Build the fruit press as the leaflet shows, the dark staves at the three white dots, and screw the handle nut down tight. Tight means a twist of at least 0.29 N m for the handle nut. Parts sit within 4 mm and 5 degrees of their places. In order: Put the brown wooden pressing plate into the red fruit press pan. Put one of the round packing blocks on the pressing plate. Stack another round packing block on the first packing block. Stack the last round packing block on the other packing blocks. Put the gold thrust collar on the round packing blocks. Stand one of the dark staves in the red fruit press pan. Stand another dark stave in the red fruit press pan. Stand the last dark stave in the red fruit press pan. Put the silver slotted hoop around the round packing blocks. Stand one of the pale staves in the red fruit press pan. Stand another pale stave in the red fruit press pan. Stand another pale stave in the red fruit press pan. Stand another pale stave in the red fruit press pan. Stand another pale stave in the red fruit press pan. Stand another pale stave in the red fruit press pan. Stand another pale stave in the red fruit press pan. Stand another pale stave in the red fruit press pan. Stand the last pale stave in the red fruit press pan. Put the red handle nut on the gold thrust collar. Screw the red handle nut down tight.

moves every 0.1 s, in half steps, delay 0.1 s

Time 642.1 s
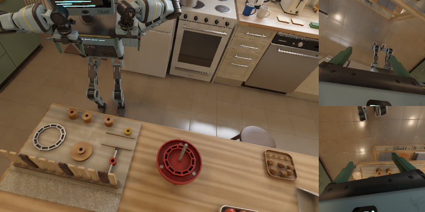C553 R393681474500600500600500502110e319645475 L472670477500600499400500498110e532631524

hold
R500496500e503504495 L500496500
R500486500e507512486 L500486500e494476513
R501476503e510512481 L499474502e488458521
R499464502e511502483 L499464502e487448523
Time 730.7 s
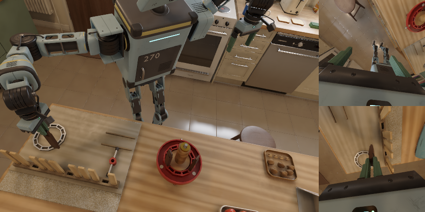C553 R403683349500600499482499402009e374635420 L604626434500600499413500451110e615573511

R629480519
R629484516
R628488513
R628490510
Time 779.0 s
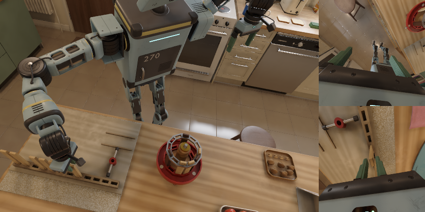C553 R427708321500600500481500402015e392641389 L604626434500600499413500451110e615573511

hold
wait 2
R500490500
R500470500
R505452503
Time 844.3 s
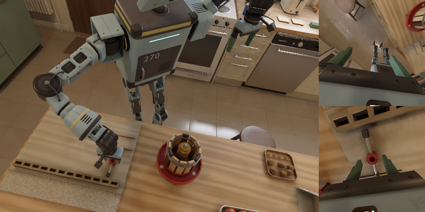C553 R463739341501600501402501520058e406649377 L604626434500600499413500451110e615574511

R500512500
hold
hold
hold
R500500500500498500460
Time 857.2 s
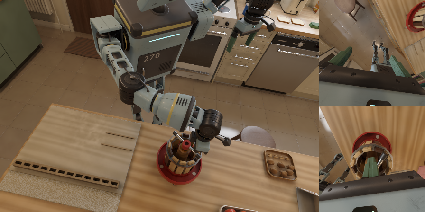C553 R555689334500600502488502401000e487634369 L604626434500600499413500451110e615573511

R421500489498468499500
R425500520500468500500
R437500547500468500500
R461500566500468500500
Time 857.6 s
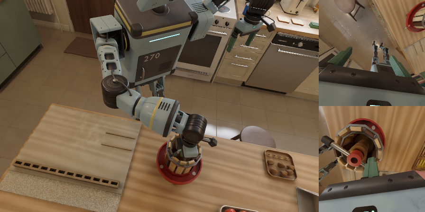C553 R540689331500600501512501401000e471634363 L604626434500600499413500451110e615573511

R488502576500468500500
R518502577502468501500
R545502566502468501500
R566502541502468501500
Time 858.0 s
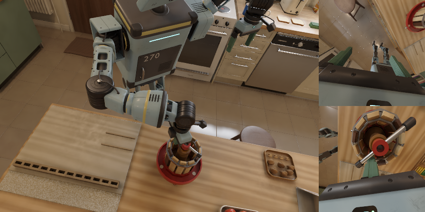C553 R537689346500600500536500407000e462633362 L603626434500600499413500451110e615573511

R579500514502468501500
R576500483500468500500
R565500457500468500500
R542502437500468500500
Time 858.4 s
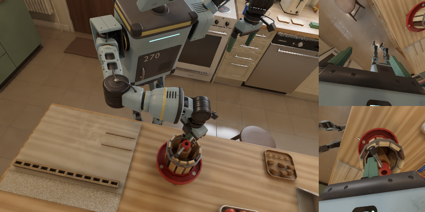C553 R552689349499600501557501418000e477634365 L604626434500600499413500451110e615573511

R516502425498468499500
R483502424498468499500
R455502434498468499500
R438502452498468499500
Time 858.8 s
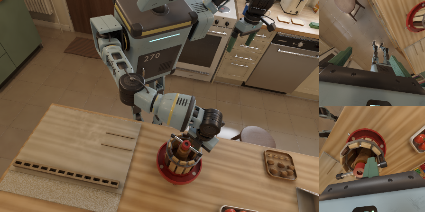C553 R556689335500600501575501434000e487635369 L604627434500600499413500451110e615573511

R432502476500470500500
R445490497500478500500
R471468505500490500500
R496456517
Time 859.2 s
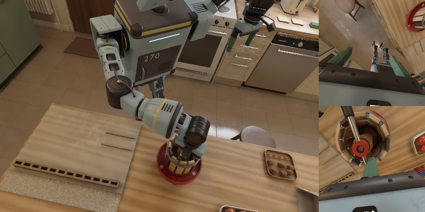C553 R543689329500600501587500451000e476635365 L604626434500600499413500451110e615573511

R513462538
R518476548
R520490547e500486500
R513500535
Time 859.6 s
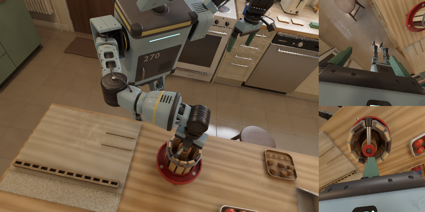C553 R544681336500600500588500452000e474631364 L604626434500600499413500451110e615573511

R506502516
hold
hold
hold
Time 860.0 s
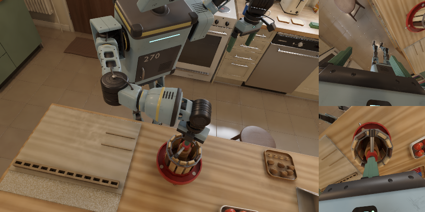C553 R546681340500600500588500452000e474630364 L604626434500600499413500451110e615574511

hold
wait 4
R500500500500500500540
R500500500500500500540
R500500500500500500540
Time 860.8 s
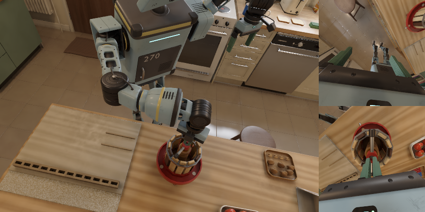C553 R546681340500600501588501452014e474630364 L604626434500600499413500451110e615574511

R500500500500500500530
hold
hold
R500508500
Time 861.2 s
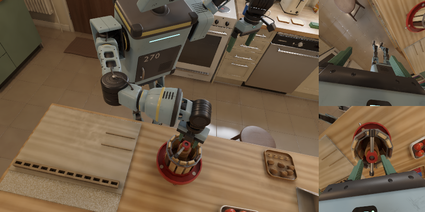C553 R546681340500600501588501452052e474630364 L604626434500600499413500451110e615574511

R500524500500502500500
R500536500500504500500
R500538500
R500528500500502500500
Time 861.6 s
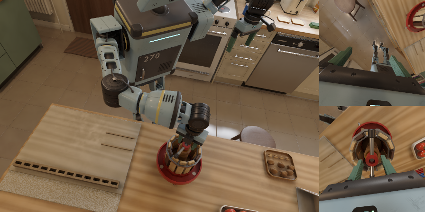C553 R546687340500600501587501450052e474632364 L604627434500600499413500451110e615574511

hold
hold
hold
R500500500500500500460
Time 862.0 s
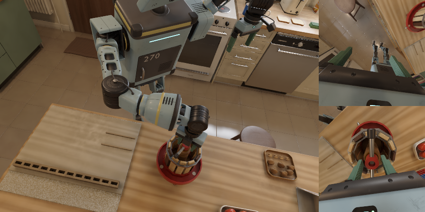C553 R546689340500600501587501450052e474634364 L604626434500600499413500451110e615574511

R500500500500500500460
R500500500500500500460
R500500500500500500490
R500500500500508500490
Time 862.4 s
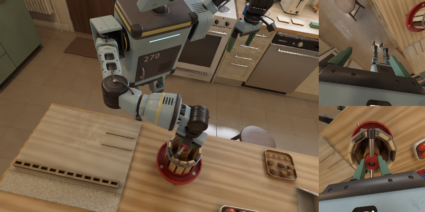C553 R546689340500600501587501450035e474634364 L604626434500600499413500451110e615574511

R500500500500524500490
R500500500500546500500
R500500500500568500500
R500500500500582500500
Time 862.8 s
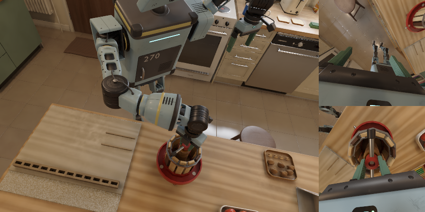C553 R546689340500600501571501430035e474634364 L604626434500600499413500451110e615574511

R500500500500588500500
R500500500500590500500
R500500500500592500500
R500500500500590500500
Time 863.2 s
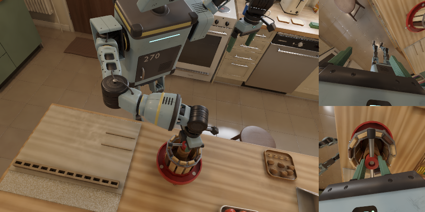C553 R546690340500600501513501401035e473634364 L604626434500600499413500451110e615574511

R500500500500586500500
R500500500500576500500
R500500500500560500500e502492501
R500500500500550500500
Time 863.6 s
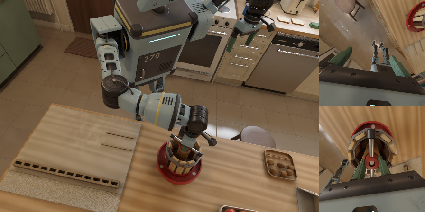C553 R546690340500600501455501411035e473634364 L604626434500600499413500451110e615574511

R500500500500546500500
R500500500500546500500
R500500500500548500500
R500500500502550501500
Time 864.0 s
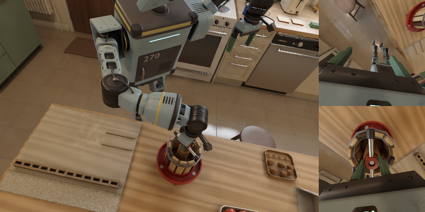C553 R546690340500600500428500431035e473633364 L604626434500600499413500451110e615574511

R500500500502548501500
R500500500500548500500
R500500500500548500500
R500500500500548500500
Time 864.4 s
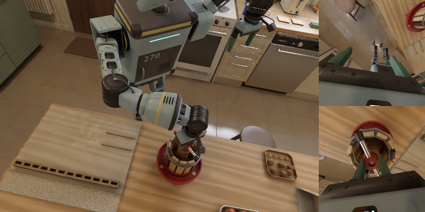C553 R546690340500600500408500460035e474633364 L604626434500600499413500451110e615574511

R500500500500546500500
R498500499500542500490
R500500500500538500490
R499500497500530500490
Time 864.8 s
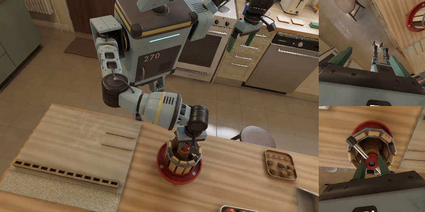C553 R546690340500600501400500491034e474632364 L604626434500600499413500451110e615574511

hold
hold
hold
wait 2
R500500500498502499525
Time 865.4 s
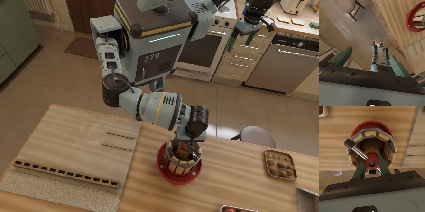C553 R546690340500600501400500500035e474632364 L604626434500600499413500451110e615574511

hold
R500500500500502500500
hold
R500488500
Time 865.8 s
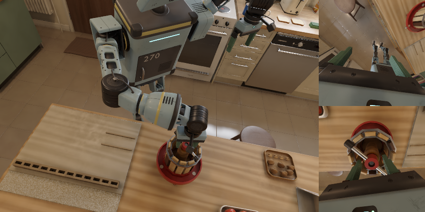C553 R546690340500600501400500501060e473632364 L604626434500600499413500451110e615574511

R499468502
R494438508
R484412521
R468406537e458444501
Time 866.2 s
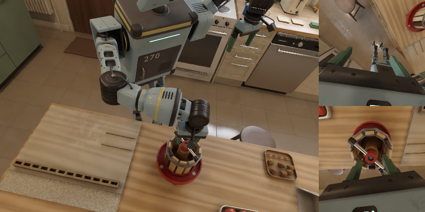C553 R545680341500600500400500501060e472629364 L604626434500600499413500451110e615574511

R451418556
R446446560
R455472549
R473492533
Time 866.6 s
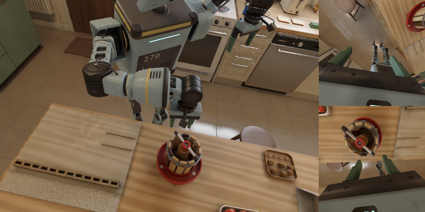C553 R535665352500600500400501501060e461619364 L604626434500600499413500451110e616574511

R488500514
hold
hold
hold
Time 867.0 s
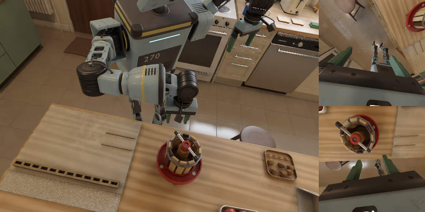C553 R533665355500600500400500501060e457618364 L604627434500600499413500451110e616574511

hold
hold
hold
hold
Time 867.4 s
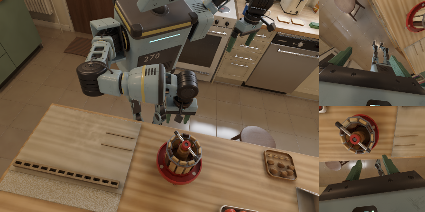C553 R533665355500600500400500501060e457619364 L604626434500600499413500451110e615574511

hold
hold
hold
hold
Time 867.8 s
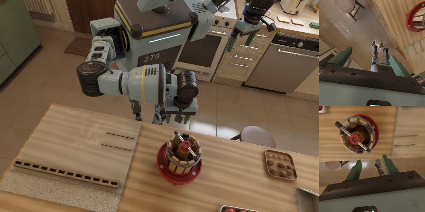C553 R533665355500600500400500501060e457619364 L604626434500600499413500451110e615574511

done
